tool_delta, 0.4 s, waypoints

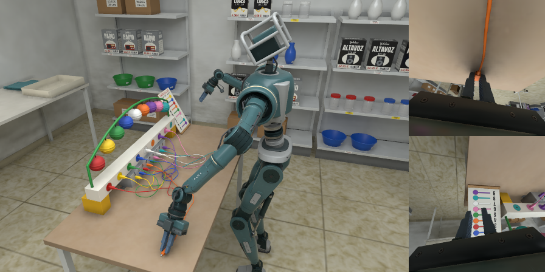R -27 686 1874, -56 82 -4, 7 0 -100, 22. L -152 872 763, -30 82 -49, 86 1 -51, 12. Base. Camera 890, 0 46 89, 100 1 0

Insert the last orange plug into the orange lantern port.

R500500500501500501500 L498499494501500501488 B500499500
